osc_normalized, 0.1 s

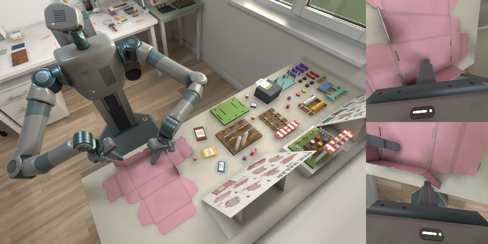R 516 -109 31, 1 31 -95, -2 -95 -31, 0. L 624 27 16, -1 -51 -86, -3 -86 51, 0. Base. Camera 1110 -31 941, -53 28 -80, 54 84 -6

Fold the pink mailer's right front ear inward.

[0.051, -0.073, -0.003, 0.000, 0.000, 0.000, 1.00, 0.000, 0.000, 0.000, 0.000, 0.000, 0.000, 1.00, 0.000, 0.000, 0.000]
